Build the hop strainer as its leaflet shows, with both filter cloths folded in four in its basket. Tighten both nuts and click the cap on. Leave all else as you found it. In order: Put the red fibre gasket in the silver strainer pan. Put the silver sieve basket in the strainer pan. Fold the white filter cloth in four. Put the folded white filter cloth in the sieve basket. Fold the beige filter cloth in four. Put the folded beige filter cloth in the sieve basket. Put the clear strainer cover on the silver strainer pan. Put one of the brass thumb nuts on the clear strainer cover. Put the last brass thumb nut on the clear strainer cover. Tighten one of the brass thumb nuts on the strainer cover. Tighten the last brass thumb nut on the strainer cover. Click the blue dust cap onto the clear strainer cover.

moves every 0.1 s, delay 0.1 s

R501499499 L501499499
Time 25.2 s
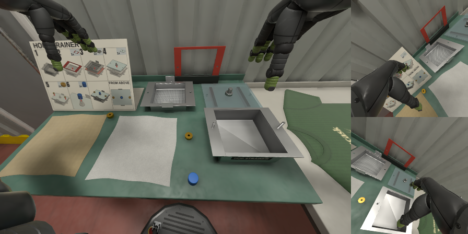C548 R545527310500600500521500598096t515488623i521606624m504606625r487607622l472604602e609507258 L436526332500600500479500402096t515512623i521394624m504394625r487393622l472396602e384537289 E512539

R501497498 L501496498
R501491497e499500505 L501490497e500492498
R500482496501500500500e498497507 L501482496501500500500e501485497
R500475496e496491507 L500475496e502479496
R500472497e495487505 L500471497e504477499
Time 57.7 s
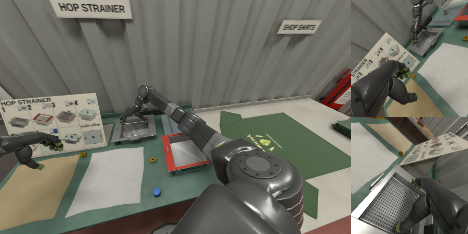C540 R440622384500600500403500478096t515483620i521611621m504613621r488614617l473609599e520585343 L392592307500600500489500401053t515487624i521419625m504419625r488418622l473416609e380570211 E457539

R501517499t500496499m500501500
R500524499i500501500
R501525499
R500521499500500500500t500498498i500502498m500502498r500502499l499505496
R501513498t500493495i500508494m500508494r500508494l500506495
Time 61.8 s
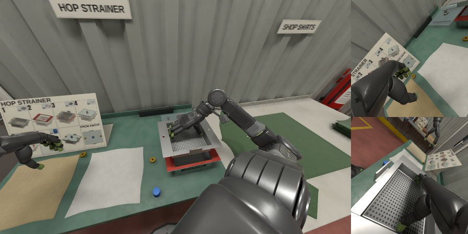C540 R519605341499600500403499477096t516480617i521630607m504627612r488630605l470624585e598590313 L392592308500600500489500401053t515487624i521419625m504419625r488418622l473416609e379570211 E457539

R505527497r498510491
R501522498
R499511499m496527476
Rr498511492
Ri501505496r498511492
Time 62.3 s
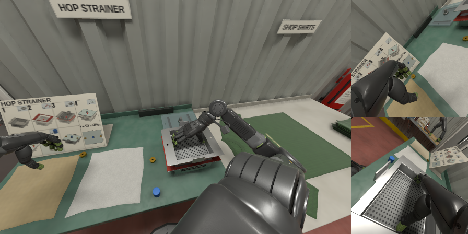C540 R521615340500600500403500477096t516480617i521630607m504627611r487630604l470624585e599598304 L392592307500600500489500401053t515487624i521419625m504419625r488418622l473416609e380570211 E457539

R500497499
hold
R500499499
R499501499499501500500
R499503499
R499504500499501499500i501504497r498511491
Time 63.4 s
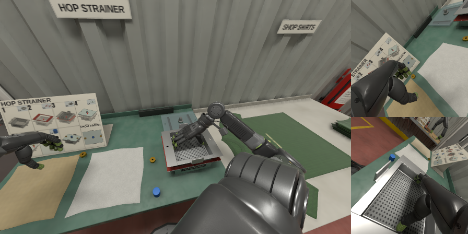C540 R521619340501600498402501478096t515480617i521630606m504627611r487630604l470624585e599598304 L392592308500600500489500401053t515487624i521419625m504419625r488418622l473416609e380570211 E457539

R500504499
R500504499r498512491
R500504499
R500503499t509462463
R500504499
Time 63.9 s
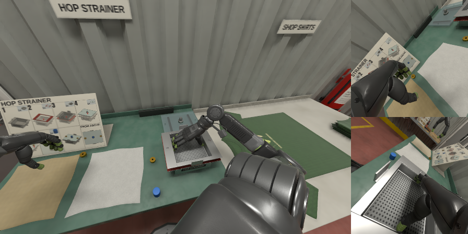C540 R521622340501600498402501478096t515480617i521630607m504627611r487631605l470624585e599599303 L392592308500600500489500401053t515487624i521419625m504419625r488418622l473416609e380570211 E457539

R499503499i502503497
R499504499
R499503499m496526477
R500503499
R500503499
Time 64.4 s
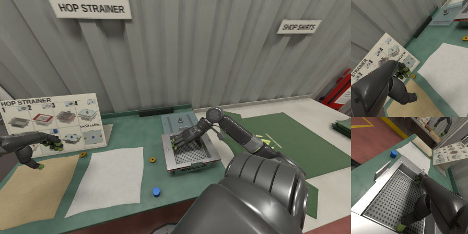C540 R521626340501600498402501478096t516481617i522631606m504627611r487631605l470624585e598600302 L392592308500600500489500401053t515487624i521419625m504419625r488418622l473416609e380570211 E457539

R500504499i500502498
hold
R500502499r498512490
Ri500502499
Rr498512489
Ri499502499
Rt503477486i499497504m498508497r499500500l501496505 L500501500
R499501499t500492497i499490508m500495505r500491508l502491509 L502505500
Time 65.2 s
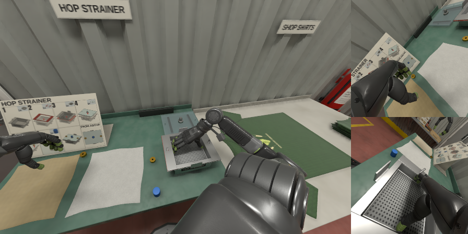C540 R521627340502600498402501478096t516480617i522630606m504627611r487630605l470624585e598600301 L392592308500600500489500401053t515487624i521419625m504419625r488418622l473416609e380570211 E457539

R499502498t500497500i500487510m500491508r500489509l502489511 L504509501
Rt499499500i500486510m500489508r500488510l501489509 L506511501
R500501499t499501500i500488508m500487508r500487509l500490508 L506512501
R499498499t499502501i500488507m500487506r500488508l500490507 L506513501
R498494498t500503502i500488506m500486505r500486505l500490507 L507515501
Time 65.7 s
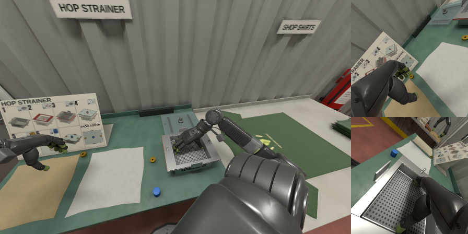C540 R521627340501600498402500478096t515479618i521615619m504616620r487617616l472610598e598601301 L394596308500600500489500401053t515487624i521419625m504419625r488418622l473416609e380572211 E457539

R498484498t500506503i500489504m500486503r500486503l501491505 L509519501
R497474499t500508504i500490502m500489501r500488501l501494504 L510522502
R496465499500501499500t500509504i500491501m500490500r500488500l500495502 L510524502500499499500
R491464497500504500500t500510503i500490500m500487500r500488500 L510523502
R483464494500510500500t500510502i500488500m500487501r500488500l500494503 L509522501
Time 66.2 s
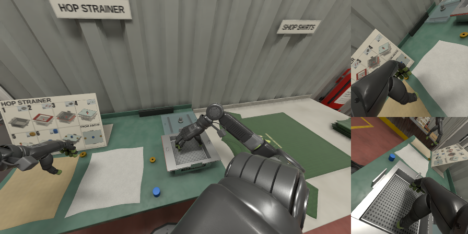C540 R520619340501600498402501479095t515487623i521597625m504598625r487596622l473597606e598598305 L398606309500600500489500401053t515487624i521419625m504419625r488418622l473416609e381577211 E457539

R473467492500517500500t500508501i500488500m500488501r500490500l500494502 L509520501
R466475494500525500500t500510500i500495500m500495500r500495500l500494501 L508519501
R462484499500531500500t500511500i500495500m500496500r500497500l500495501 L508518501
R460492504500535500500t500510500l500496500 L508518501
R460496508501536500500t500503500i500499500m500499500e492455538 L507517501
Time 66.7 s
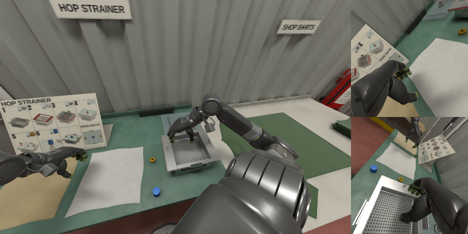C540 R507605338501600498401501510065t515503625i521584625m504583625r487583622l473587609e596591315 L403616310500600500490500401053t515487624i521419625m504419625r488418622l473416609e383583211 E457539

R467499507501530501500t501514499i500491499m500495499r500499500e491454534 L504512500
R476499506501523501500t500501500i500499500m500499500e489463527 L501507499
R480499505501520501500t500503500e479494521 L500503499
R480499504501520501500m500502500 L500504499
R471500496500522501500i500502500 L501506499
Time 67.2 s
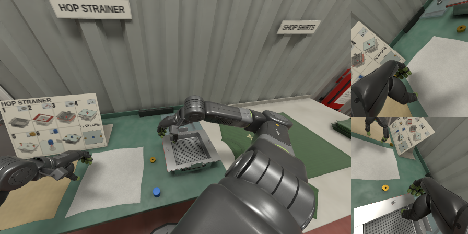C540 R493605341500600499416501555053t515512625i521579625m504580625r487582622l473584609e590574331 L405622311500600500490500401053t515487624i521419625m504419625r488418622l473416609e385585211 E457539

R461500486500525500500 L501507500
R452499472501525499500e403541522 L501508499
R449499459501521499500e402516522 L500508499
R451506454501516499500e413493519 L500508499
R453520456501513500500e425482514 L500508499
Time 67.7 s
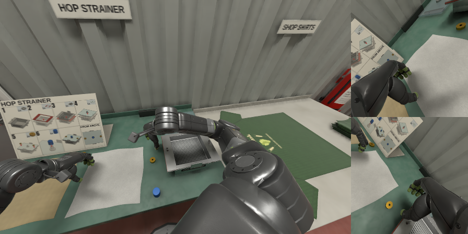C540 R474605333499600499444500583054t515512625i521581625m504581625r487582622l473584609e553593340 L406626310501600500490500401053t515487624i521419625m504419625r488418622l473416609e386587211 E457539

R459534466501511500500e443480508 L501508499
R467543478500508500500e462491501 L501509499
R479542489e482504496 L501508499
R489535495499501500500 L501508500
R495528497 L501507500
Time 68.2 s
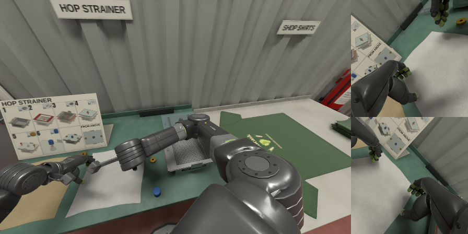C540 R456620319499600501458499591054t515512625i521581625m504581625r487582622l473584609e528588344 L406630311501600500490500401053t515487624i521419625m504419625r488418622l473416609e387589211 E457539

R498524498500501500500 L501506500
R500524498 L501507499
R500522499 L501507499
R501516500 L501506499
R501508500
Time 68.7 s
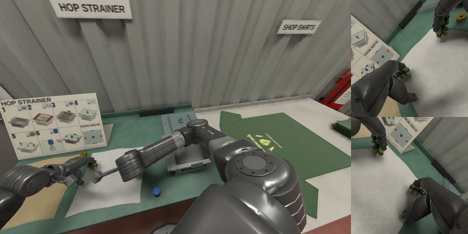C540 R454633318500600500459500591054t515512625i521581625m504581625r487582622l473584609e529593341 L406634311501600500490500400053t515487624i521419625m504419625r488418622l473416609e387591210 E457539

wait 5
L501498500
hold
hold
hold
R501500499 L501500499
R501502499 L501501499
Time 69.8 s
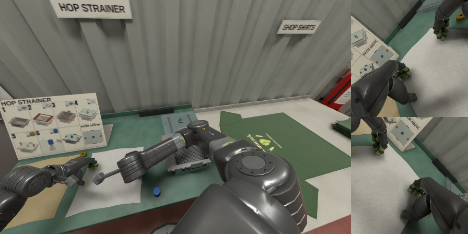C540 R454635318500600500459500591054t515512625i521581625m504581625r487582622l473584609e529594340 L406635311501600500490500401053t515487624i521419625m504419625r488418622l473416609e388591210 E457539

R501504499 L501503499
R500505499 L500503499
Rt500501500 L500503499
R501505499 L500503500
L500504500
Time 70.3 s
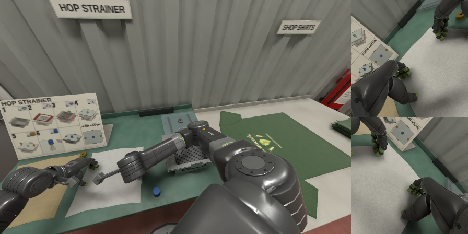C540 R454636319499600500459500591055t514511624i521581625m504581625r487582622l473584609e529595340 L406636311501600500490500401053t515487624i521419625m504419625r488418622l473416609e388592210 E457539

R501504500m500501501
L500504499
R501504500t501502500 Lm500499500
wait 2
Rt501505500i500495500m500495500r500495500l500495500 Lt500495500i500505500m500504500r500505500l500505500
hold
Ri500495500r500495500 Lm500505500r500505500
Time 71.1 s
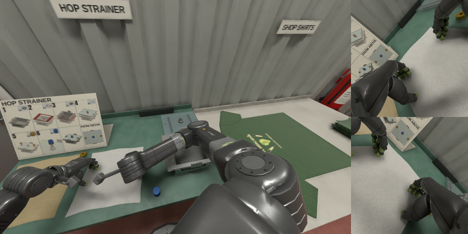C540 R454636319499600500459499591054t515512624i521581625m504581625r487581622l473583609e529595341 L406636311500600500490500401053t515488624i521419625m504420625r488419622l473417609e388592211 E457539

R501503500500500500500t500505500i500495500m500495500r500495500l499496500 Lt500495500i500505500m500505500r500505500l500504500
R501504500i500495500r500495500l499495500 Li500505500r500505500l500505500
Rt500505500i500495500m500495500r500495500 Lt500495500i500505500m500504500r500505500
Rt501505500i500495500m500496500r500495500l500495500 L500503499t500495500i500505500m500504500r500505500l500504500
Rt501505500i500495500m500496500r500495500l500495500 Li500506500m500504500r500505500l500505500
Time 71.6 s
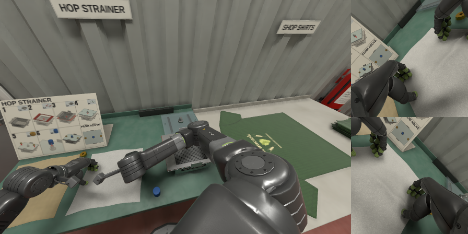C540 R454636319499600500459499591044t514514624i521573625m504573625r487573622l472575609e529595341 L406636311501600500490500401042t515484624i521426626m504427625r488427622l473425609e388592211 E457539

Rt501506500i500495500m500496500r500495500l500495500 Lt501495500i500506500m500504500r500505500l500505500
Ri500495500m500496500r500495500l500495500 L499504499t501495500i500506500m500504500r500505500l500505500
Rt500506500i500495500m500496500r500495500l500495500 Lt500495500i499506500m500504500r500505500l500505500
Rt500506500i499494500m500496500r500495500l500495500 Lt500495500i499507499m500504500r500505500l500505500
Rt500506500i499494500m500496500r500495500l500495500 Lt500495500i499507499m500504500r500505500l500505500
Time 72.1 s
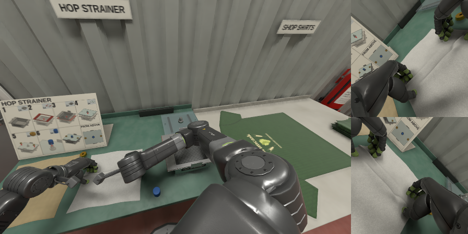C540 R454636319499600500459499591033t515519624i522568626m504567625r487565622l472568609e529595340 L406636311501600501490501401031t515479624i522432626m504433625r488435622l472432609e388592211 E457539

Rt500506500i499493499m500496500r500495500l500495500 Lt500495500i500507499m500504500r500505500l500505500
Rt500506500i500494500m500496500r500495500l500495500 Lt500495500i500504500m500504500r500505500l500505500
Rt500507500i500494500m500496500r500495500l500495500 Lt500494500i500504500m500504500r500505500l500505500
Rt500507500i500495500m500495500r500495500l500495500 Lt500494500i500504500m500504500r500505500l500505500
Rt501507500i500494500m500495500r500494500l500495500 Lt500494500i500504500m500504500r500505500l500505500
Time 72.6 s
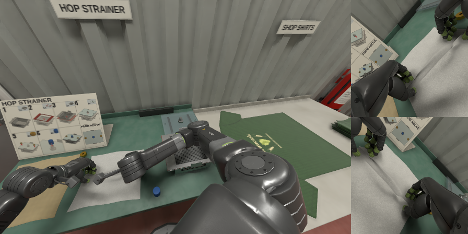C540 R454636319499600500459500591020t514525625i521559626m504561625r487557622l472560609e529595341 L406636311500600500490500401019t515474625i521440625m504439625r488442622l472440609e388592211 E457539

Rt501507500i500494500m500495500r500494500l500495500 L500503500t500494500i500504500m500504500r500505500l500506500
Rt501508499i500494499m500495500r500494500l500494500 Lt500493500i500504500m500505500r500505500l500506500
R501504501t500508499i500493499m500495500r500495500l500494500 Lt500493500i500505500m500505500r500506500l501506500
Rt500507500i500494499m500495500l501495500 L500504500t500493499i500505500m500505500
Rt500506500m500495500 Lt500492499i500505500m500505500
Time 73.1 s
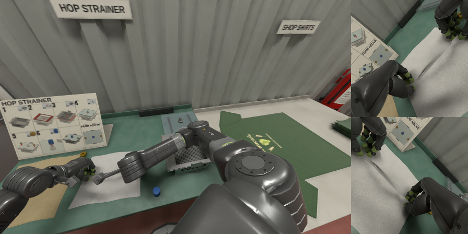C540 R454636319499600500459500591003t515533624i521551625m504553625r487549622l472552609e529595341 L406636311500600500490500401005t515467625i521446625m504446625r488450622l472448610e388592211 E457539

Rt500501500m500495500 Lt500492499i500505499m500505500l500501500
R501505500t501510497i500495498m500497499 Lt500497499i500501500m500506500
Rt502525491i498488495m501494497 Lt501488496i499505498m500503498
Rt504538482i497481491m501491494 Lt502473490i498513495m500507496
Rt505541479i498479489m501489494 Lt504461481i498520490m501510493
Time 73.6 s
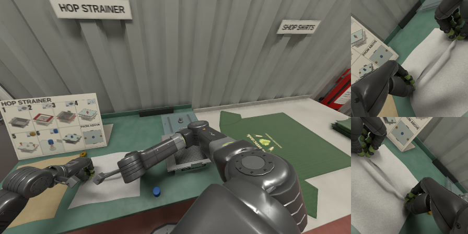C540 R454635319499600500459499591000t515534625i519548625m504550626r487547622l473549609e529595341 L406636311501600501490501401000t515465625i521450625m504449626r488453622l472451610e388592211 E457539

Lt505458479i498522490m501511494
hold
hold
R501497501 L499497500t504459478i497523489m502508496
R501486503500500499500 L499486501t504459478m502508496
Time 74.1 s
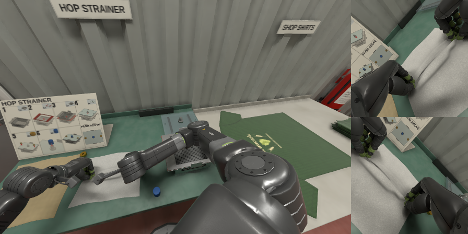C540 R454636319499600500459499591000t515536625i521549625m503551626r487547622l473549609e529595341 L406636311501600501490501401000t517462625i522450626m503454623r488453622l472451610e388592211 E457539

R499473507 L498472506
R499463511 L498462511500500501500
R498459516500500499500e497477511 L498458517
R498457522 L498457522
R496457526e501471513 L497457526
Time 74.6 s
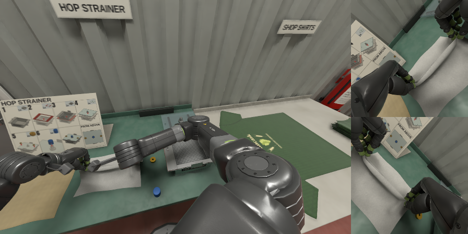C540 R453621324500600500459500591000t515535625i521548625m503551626r487547622l473549609e528589343 L405621316500600500490500401000t517462625i522450626m506453624r488453622l472451610e387587215 E457539

R496458527e503465514 L497457527
R497463524e503467512 L497462523
R498469518e503473509 L498469518
R499482510e503483505 L499482510
R499490504 L499490504
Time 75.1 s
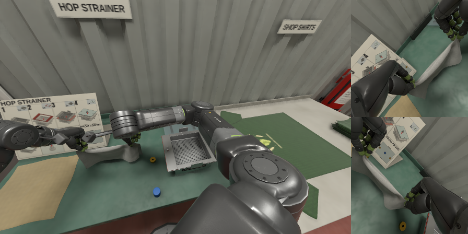C540 R452604335501600500459500591000t515535625i521548625m503551626r487547622l473549609e529574348 L404604327500600500490500401000t517462625i522450626m506453624r488453622l472451610e388576228 E457539

L500497500
hold
hold
hold
hold
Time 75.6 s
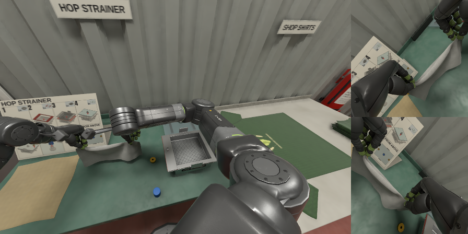C540 R452603336501600500459500591000t515535625i521548625m503551626r487547622l473549609e530572349 L403603328500600500490500401000t517462625i522449626m506453624r488453622l472451610e388575230 E457539

hold
hold
hold
hold
R501507490 L502508490
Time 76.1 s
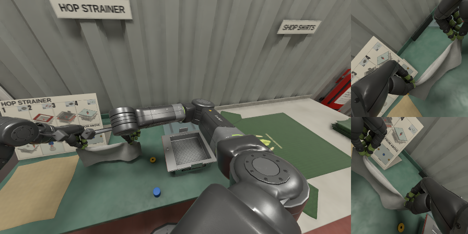C540 R452603336501600500459500591000t515535625i521548625m503551626r487547622l473549609e530572349 L403603328500600500490500401000t517462625i522449626m506453624r488453622l472451610e388575230 E457539

R503516481501500501500 L503517481501500500500
R504526471502500502500 L505526471502500500500
R505529466503500502500 L505529467504500499500
R505532463505500502500 L506532464505500499500
R506532462506500502500 L506532463506500499500
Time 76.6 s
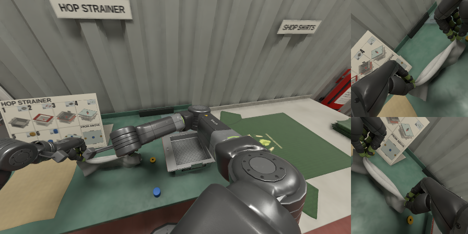C540 R453613325498600503459496591000t515535625i521548625m503551626r487547622l473549609e527578347 L405613317500600504490504401000t517462625i522449626m506453624r488453622l472451610e386582219 E457539

R506530463507500503500e482522488 L506530464507500499500
R506528465507500503500e475506492 L505528465508500499500
R505524468507500503500e467485498 L505524469508500499500
R505519473506500503500e459470497 L504520473507500499500
R505516475505500503500e454464494 L504517475506500499500
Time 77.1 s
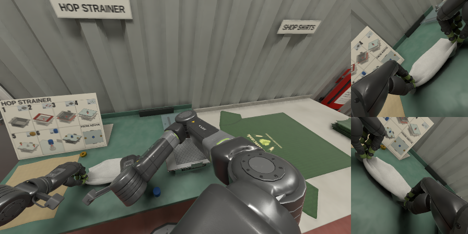C540 R455627309493599515459484590000t515536625i521548625m503551626r487547622l473549609e516584343 L408627302502599516490516402000t517462625i522449626m506453624r488453622l472451610e386592197 E457539

R505515476505500502500e449464487 L504516476506500499500
R505514478505500502500e448468480 L504514477506500500500
R505511482505501502500t505539480i498479489m502488493l499500500e454475477 L504511480505500500500
R504507489503501501500t504529487i499488494m502495495r500505500l498505501e472486484 L503506487t501471486i498514493m499502497r499495500l499495500
Rt501507496i500506499m501509499r500513500l498515501 Lt499495496i499496499m499488500r499487501l498488501
